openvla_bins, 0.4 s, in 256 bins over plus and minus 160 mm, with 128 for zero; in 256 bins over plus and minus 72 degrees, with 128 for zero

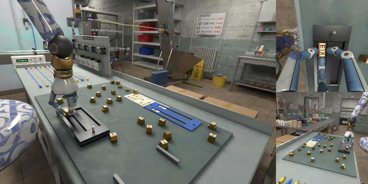R -285 76 596, -12 89 44, 97 1 25, 25, tips 0 -22 147, 19 11 147, -15 9 144. Base. Camera 346, 4 -93 -35

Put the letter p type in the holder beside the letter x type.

136 98 126 128 129 128 51 128 128 128 128 128 128 127 129 129 128 128 128
